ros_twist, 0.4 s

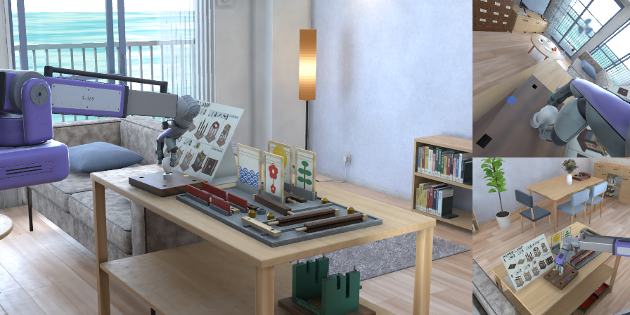R 686 314 875, 1 -1 -100, -7 100 -1, 41, tips 15 20 122, 24 76 123, 7 75 122, -8 31 78, -18 32 70. Base. Camera -584 -1742 1399, 60 78 -21, 79 -61 -1

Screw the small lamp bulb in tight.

twist: {linear: {x: 0.002, y: 0.000, z: 0.000}, angular: {x: 0.00, y: -0.01, z: 0.48}}
gripper: {position: 0.041}
thumb: {thumb_x: 0.000, thumb_y: 0.000, thumb_z: 0.000}
index: {index_x: 0.000, index_y: 0.000, index_z: 0.000}
middle: {middle_x: 0.000, middle_y: 0.000, middle_z: 0.000}
ring: {ring_x: 0.000, ring_y: 0.000, ring_z: 0.000}
little: {little_x: 0.000, little_y: 0.000, little_z: 0.000}
cmd_vel: {linear: {x: 0.000, y: 0.000}, angular: {z: 0.000}}
